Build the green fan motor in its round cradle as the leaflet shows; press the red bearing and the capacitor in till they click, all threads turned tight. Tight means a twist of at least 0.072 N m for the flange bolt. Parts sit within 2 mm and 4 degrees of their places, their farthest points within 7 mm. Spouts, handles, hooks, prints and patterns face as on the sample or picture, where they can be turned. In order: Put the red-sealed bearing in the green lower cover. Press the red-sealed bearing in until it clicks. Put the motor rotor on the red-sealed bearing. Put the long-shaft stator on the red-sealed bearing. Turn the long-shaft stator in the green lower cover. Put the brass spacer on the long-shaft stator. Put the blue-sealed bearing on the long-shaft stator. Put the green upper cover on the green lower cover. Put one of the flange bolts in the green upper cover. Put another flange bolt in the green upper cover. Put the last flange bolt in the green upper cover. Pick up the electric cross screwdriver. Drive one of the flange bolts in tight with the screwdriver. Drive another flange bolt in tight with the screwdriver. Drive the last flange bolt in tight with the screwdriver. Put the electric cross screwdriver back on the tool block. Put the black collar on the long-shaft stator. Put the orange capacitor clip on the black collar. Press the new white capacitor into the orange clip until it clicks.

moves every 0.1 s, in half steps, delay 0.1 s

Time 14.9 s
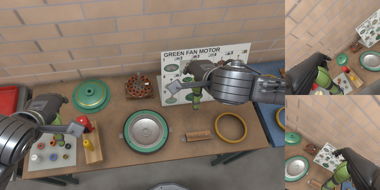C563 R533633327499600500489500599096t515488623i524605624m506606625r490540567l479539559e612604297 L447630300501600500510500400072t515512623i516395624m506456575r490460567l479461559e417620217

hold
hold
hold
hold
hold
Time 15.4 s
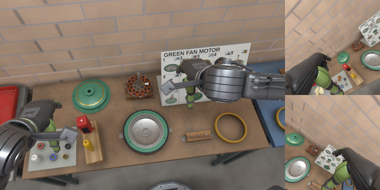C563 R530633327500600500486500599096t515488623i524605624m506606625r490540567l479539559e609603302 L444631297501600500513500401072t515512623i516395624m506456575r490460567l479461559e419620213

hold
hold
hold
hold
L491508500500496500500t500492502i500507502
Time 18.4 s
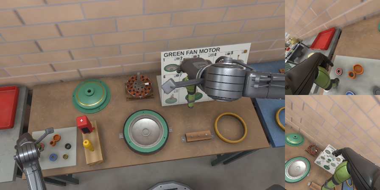C563 R530633328499600500486500599096t515488623i524605624m506606625r490540567l479539559e610604303 L378738310499600501579502438027t515482624i515424625m506456574r490460566l479461560e430702225

L501506498
hold
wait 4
L504494497
L505492496
L504494497
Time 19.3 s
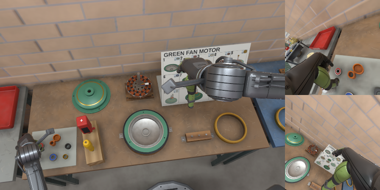C563 R530633328499600500486500599096t515488623i524605624m506606625r490540567l479539559e610604303 L378740310499600502579502438027t515482624i515424625m506456574r490460566l479461560e430702225

hold
hold
L498510504
L494522508
L495524509
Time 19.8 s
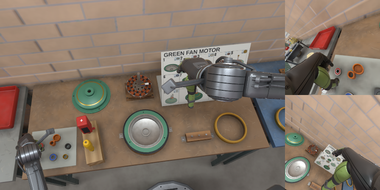C563 R530633328499600500486500599096t515488623i524605624m506606625r490540567l479539559e610604303 L378741311499600501579502438027t515482624i515424625m506456574r490460566l479461560e430702226

L496520507
L499518502
L500516500
L503512499
L503508499
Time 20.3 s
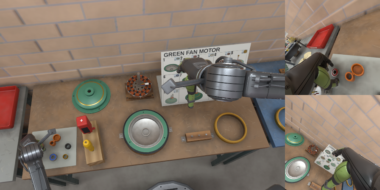C563 R530633328499600500486500599096t515488623i524605624m506606625r490540567l479539559e610604303 L376748312499600501579502439027t515482624i515424625m506456574r490460566l479461560e432704228

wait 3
L501500498
L501502498
L504502497
hold
hold
L501500498t500495501i500505500
L501498498
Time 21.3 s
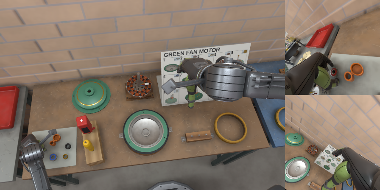C563 R530633328499600500486500599096t515488623i524605624m506606625r490540567l479539559e610604303 L376749312499600502579502439027t515482624i515424625m506456574r490460566l479461560e432704228

Lt500495500i500505500
Lt500493500i500505500
Lt500493499i500505500
Li500506500
L501500498t500493500i500506500
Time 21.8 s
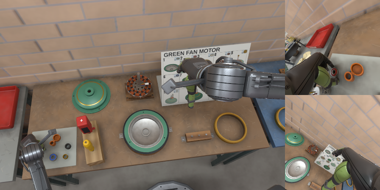C563 R530633328499600500486500599096t515488623i524605624m506606625r490540567l479539559e610604303 L376748312499600502579502439020t515479625i515431626m506456574r490460566l479461560e432704229

Lt500499500i500502500
Lt501494499i501505499m500500499r500500499l500500499
Lt501492498i501507498m500500497r500500497l501500497
Lt501490498i501509498
Li500508498m500500497r500500497
L501498498m500500497r500500497l500500498
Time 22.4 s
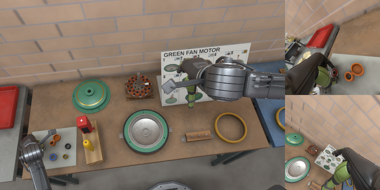C563 R530633328499600500486500599096t515488623i524605624m506606625r490540567l479539559e610604303 L376749312499600502579502439017t515477625i516434626m506456572r490460564l479461557e432704229

L501486498m500500497l500500498
L502470501m500500497r500500497l500500498
L510456515499502502500
L519448533500506500500t500493499i501505499m500500498r500499498l500499499
L529438553500510500500m500500499r500498499
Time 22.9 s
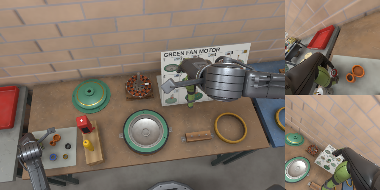C563 R530633328499600500486500599096t515488623i524605624m506606625r490540567l479539559e610604303 L377744313499600501579502438016t515476625i515434626m506456568r490460560l479461555e431703229

L538432570500514500500r500499500
L544430575500514500500m500500501
L550432576502514501500
L553434575502516501500
L559438574500516500500
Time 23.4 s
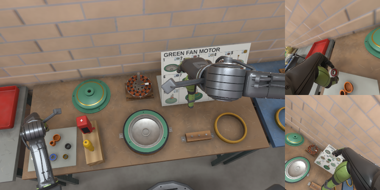C563 R530633328499600500486500599096t515488623i524605624m506606625r490540567l479539559e610604303 L387727332499600501571502430017t515476625i515434626m506456567r490459560l478460554e430698244

L562440571500514500500
L569442570503514499500
L574446566503514499500
L578450561500514500500
L586454556500514500500
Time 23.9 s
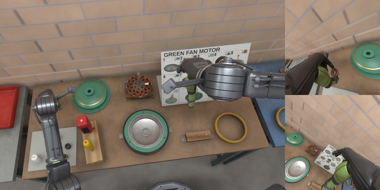C563 R530633328499600500486500599096t515488623i524605624m506606625r490540567l479539559e610603302 L404712351499600502561502420016t515476625i515433626m506456568r490459560l478460554e435693262

L594460549500514500500
L600468537502514501500
L606476526502514501500
L607490511500514500500
L609498498501514498500
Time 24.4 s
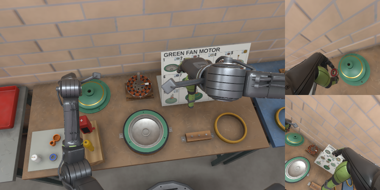C563 R530633328499600500486500599096t515488623i524605624m506606625r490540567l479539559e610603302 L429704364499600502550502413016t515476625i515433626m506456568r490459560l478460554e443691274

L609510485501514498500e523528499
L604520473500514500500
L600528464500514500500
L595532457500514500500
L589538450500514500500t500493498i501507498
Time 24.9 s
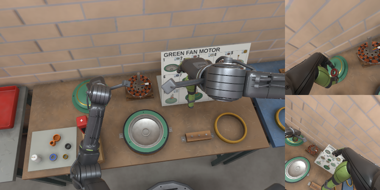C563 R530633328499600500486500599096t515488623i524605624m506606625r490540567l479539559e609603302 L458708360499600503538503407016t515476625i515433626m506456568r490459560l478460554e450700273

L585540445500514500500t500492498i501508498
L580546442498514499500t500491498m500500499
L576548441498514499500t500494499i501506499
L574552437500514500500
L567554436500514500500m500500501
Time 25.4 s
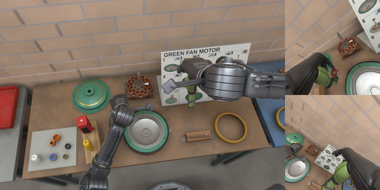C563 R530633328499600500486500599096t515488623i524605624m506606625r490540567l479539559e609604302 L480720345499600502525502403016t515476624i515434626m506456567r490459560l478460554e455711263

L559554438500514500500
L547550448500512500500
L533540463498508499500
L518532478498504499500
L509524491
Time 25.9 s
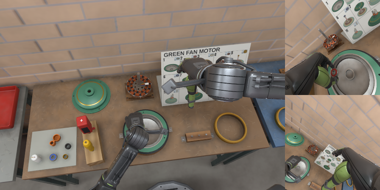C563 R531633328499600500486500599096t515488623i524605624m506606625r490540567l479539559e609604302 L495734330500600502514502401016t514476624i516433626m506456568r490459560l478460554e457719250

L502516496
L501508498
hold
hold
hold
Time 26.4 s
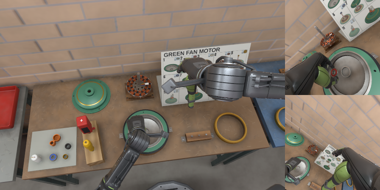C563 R530633328499600500486500599096t515488623i524605624m506606625r490540567l479539559e609604302 L496739329500600502513502401016t514476624i516433626m506456568r490459560l478460554e458720247

L513506500
L526518502502502501500
L533526502
L531526501502500501500
L523522499
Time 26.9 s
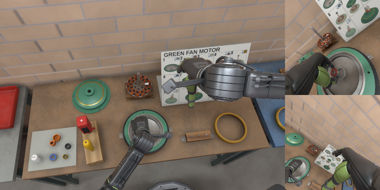C563 R531633328499600500486500599096t515488623i524605624m506606625r490540567l479539559e609604302 L501743330500600502512502401016t514476624i516433626m506456568r490459560l478460554e460722247

L512516499
L505514498
L501510498
L501504498
hold
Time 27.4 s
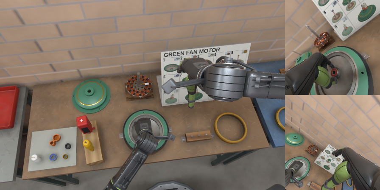C563 R531633328499600500486500599096t515488623i524605624m506606625r490540567l479539559e609604302 L503748330500600502512503401016t514476624i516433626m506456568r490459560l478460554e463723246

L501498498
hold
Lt502494499r500500501l501500501
hold
L498498499
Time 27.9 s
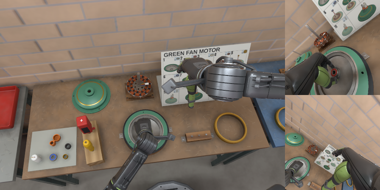C563 R531633328499600500486500599096t515488623i524605624m506606625r490540567l479539559e609604302 L503748330500600503513503401016t515476624i516433626m506456568r490459560l479460555e463723246

L498500499
hold
hold
Lt500495499i500505499
Lt500498500i500502500
Lt500501500i500499500
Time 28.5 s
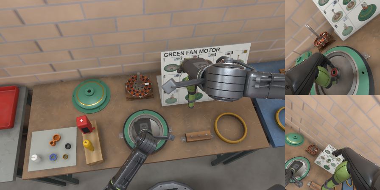C563 R531633328499600500486500599096t515488623i524605624m506606625r490540567l479539559e609604302 L503748330500600503513503401017t516476624i515433626m506456568r490459561l479460555e463723246

Lt500504500i500497500
Lt500504500i500496500
hold
Lt500502500
hold
hold
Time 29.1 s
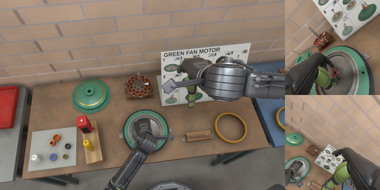C563 R531633328499600500486500599096t515488623i524605624m506606625r490540567l479539559e609604302 L503748330500600503513503401023t516481624i515429626m506456568r490459561l479460555e463723246

hold
L501496498t500498500i500499500m500500503r500500502l500500502e494496503
L501490498i500499499m500500504
L499484497m500500505
L501484498t499499500m500500502r500500502l500500502
L501486498m500500502
Lr500500502
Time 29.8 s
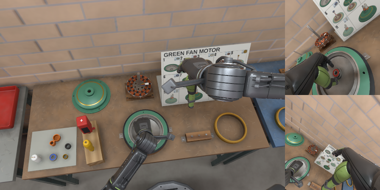C563 R531633328499600500486500599096t515488623i524605624m506606625r490540567l479539559e609604302 L503746330499600503513503401022t516479624i515428625m506456573r490459563l479460557e462722247

Lm500500502r500500502l500501501
hold
Lr500501501
Lt500494500i500505500l500500501
Lt500489500i500511500
Li500511500
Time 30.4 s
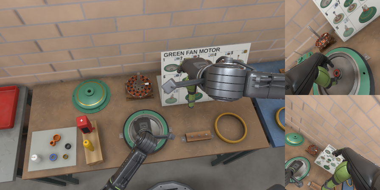C563 R531633328499600500486500599096t515488623i524605624m506606625r490540567l479539559e609604302 L503745330499600503513503401018t515476624i515430625m506456574r490460566l478461559e462722247

Lt501488497i501511497m500500499r500500499l501500499
Lt500497500i500503500m499500500r500500501l501500500
Lt501487496i502513496m500500499r500500499l500500499
Lt499503501i499498501m500500501r500500501l500500501
Lt501490497i502509497m500500499r500500499l500500499
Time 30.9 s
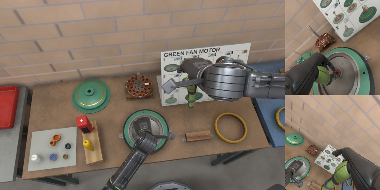C563 R531633328499600500486500599096t515488623i524605624m506606625r490540567l479539559e609604302 L503745330499600503513503401000t516461622i517446623m506456574r490460565l479461559e462722247

Lt500507502i499493502m500500501r500500501l500500501
Lt500505502
Lt499507502
Li499497501
hold
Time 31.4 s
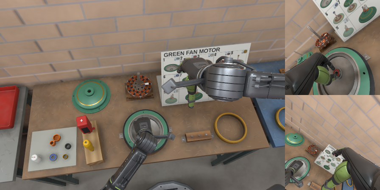C563 R531633328499600500486500599096t515488623i524605624m506606625r490540567l479539559e609604302 L503745330499600503513503401004t515467624i516440625m506456575r490460566l478461560e462722247

L501504498
L501510498
L501512498
L501512498
L501516498
L501520498
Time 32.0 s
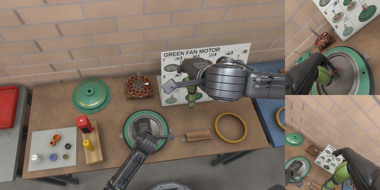C563 R531633328499600500486500599096t515488623i524605624m506606625r490540567l479539559e609604302 L503747330500600503513503401005t514468624i515439625m506456575r490460566l478461560e462722246

L501524498t501499500
L499528497
hold
Lt503498500
Lt502499500i500501500m500500499
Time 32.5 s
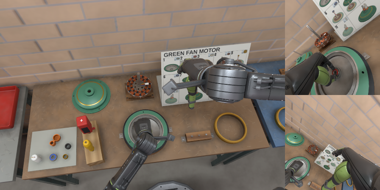C563 R531633327499600500486500599096t515488623i524605624m506606625r490540567l479539559e609604303 L503748330500600504513504401005t513467624i515438625m506456575r490460566l478461560e462722246

Lt502495499i501506498m500500498r500500499l500500499
Lt503490497i502511496m500500497r500500497l501500497
Rt500509501i500488501m500491500 Lr500500498l501500498
R501498498t500512501i500485501m500488500 Lt502496499i501506498m500501499
R506500497500498500500t500513501i500487500m500488500 Lt502503501i500498500m500500501r500500501l500500501
R515506501500492500500t500512500i500489500m500488500 L500526496t501507501i499494500m500500502r500500502l500500502
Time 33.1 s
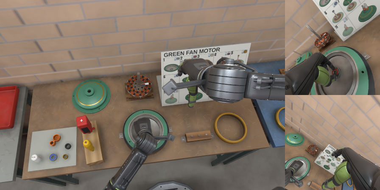C563 R531633327499600500486500599086t515495624i524595626m506599625r490540567l479539559e609604302 L503748330500600504513504401005t514467623i516438625m506456572r491460564l479461558e462722246

R530518507500484500500t500513500i500488500m500488500 Lt501508501
R548540512498474499500t500512500i500488500m500488500 Lt502510502i499493501
R561558514497468501500t500512500i500488500m500488500 Lt502511502i499493501
R565566514499464502500t500511500i500488500m500488500 Lt503512503i499491502
R566568512500462500500t500510500i500495500m500488500 L500518496t503513503i499495501
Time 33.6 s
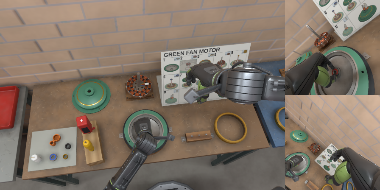C563 R540641328499600500469500595050t515514624i524577625m506581625r490540567l479539559e623612305 L503748330500600504513504401008t513468622i515434625m506456574r491460566l479461560e462723246

R564570511500462500500t500509500i500495500m500495500 L500506496t504514503i500501500
R562570510498462499500t500503500m500495500e585568477 L502490496t504515503
R563568508498462499500t500503500 L503474495t504515503
R563568506500462500500t500505499i500496499m500495499r500500498 L502454496503502499500t499500501
R563568506500462500500t500502500i500499500m500499500r500500499 L509444496500508500500t498493499i500501500
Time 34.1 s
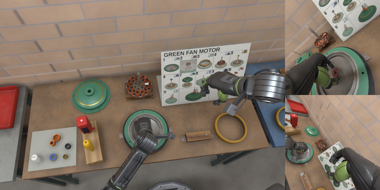C563 R558660332500600499437500578029t515524624i524568626m506569625r490540567l479539559e647631300 L503746330499600502513502401024t517482625i515431626m506456574r491460566l479461560e462723247

R563568508500462500500 L524444497500516500500t498492499
R562570510500462500500 L556450497500528500500t499495499
R563570508500462500500t500499500i500501500 L581462495500536500500
R563568508500460500500 L595476495500538500500e533490544
R563568508500460500500 L599488496498538499500t500499500
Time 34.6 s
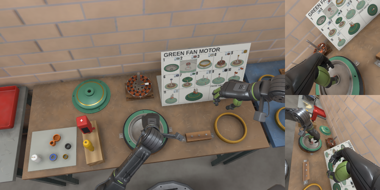C563 R575679335499600499414500552026t515526624i524567625m506568625r490540566l479539559e662647289 L514733330500600503493503400016t515475625i515432626m506456574r491460566l479461560e465720256

R562568507500462500500 L599492496498538499500
R559568508500462500500 L599496496500538500500e529480549
R559568508501462498500 L599498496500538500500e523476551
R559570508503460499500 L598502495500538500500
R561570509502460501500 L600504494500540500500
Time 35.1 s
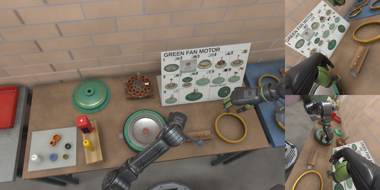C563 R593699338500600499402500519027t515526624i524568625m506568625r490540566l479539559e667655282 L542731329500600501459501409016t515474625i515432626m506456574r491460566l479461560e474716268

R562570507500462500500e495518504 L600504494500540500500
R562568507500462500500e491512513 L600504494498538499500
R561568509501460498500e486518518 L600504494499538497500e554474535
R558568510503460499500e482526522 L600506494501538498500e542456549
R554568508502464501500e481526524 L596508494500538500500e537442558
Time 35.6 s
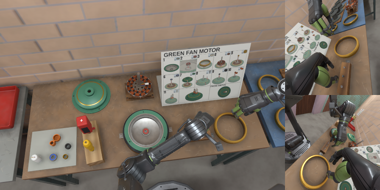C563 R610718341500600499402500483027t515526624i524568625m506568625r490540566l479539559e666660283 L569733328500600500429500430016t515474625i515432626m506456574r491460566l479461560e489711278

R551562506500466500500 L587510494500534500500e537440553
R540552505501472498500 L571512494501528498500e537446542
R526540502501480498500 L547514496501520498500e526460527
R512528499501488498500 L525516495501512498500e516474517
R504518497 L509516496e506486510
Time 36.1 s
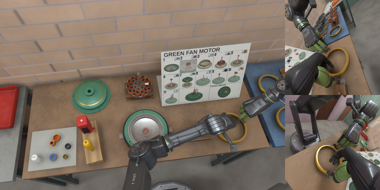C563 R622735343500600500410499456027t515526624i524568625m506568625r490540566l479539559e661666289 L591737327500600500412500452016t515474625i515432626m506456574r491460566l479461560e499697290

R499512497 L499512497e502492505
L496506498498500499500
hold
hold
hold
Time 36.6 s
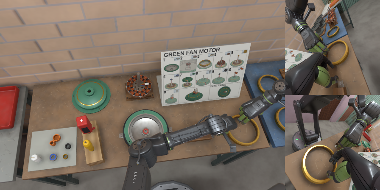C563 R623738343500600500411500454027t515526624i524568625m506568625r490540566l479539559e660667290 L592740327500600499411500454016t515474625i515432626m506456574r491460566l479461560e499695291

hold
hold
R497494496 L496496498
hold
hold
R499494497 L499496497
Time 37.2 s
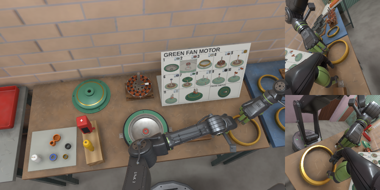C563 R623738343500600500411500454027t515526624i524568625m506568625r490540566l479539559e660667289 L592740327500600499411500454016t515474625i515432626m506456574r491460566l479461560e499695291

R506484497 L505486496e506484510
R516476495 L517476493e512466520
R539476491 L540476489e534454522
R558482485 L560482484e554452517
R562490485 L563492483e561458509
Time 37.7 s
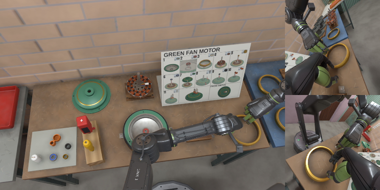C563 R629734342500600500411500454027t515526624i524568625m506568625r490540566l479539559e662665288 L598736326500600499411500454016t515474625i515432626m506456574r491460566l479461560e501689294

R551500488 L552502487
R531510493 L529510492
R512516495 L511516497
R499516497 L501516498
R496512498 L499512497
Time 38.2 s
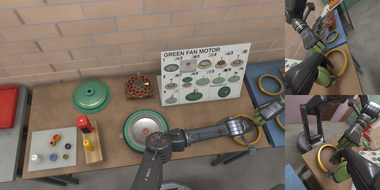C563 R639736340500600500411500454027t515526624i524568625m506568625r490540566l479539559e664665285 L608738324500600499411500454016t515474625i515432626m506456574r491460566l479461560e512684294

hold
hold
hold
hold
R500514504 L493514501
R502530510 L488530505
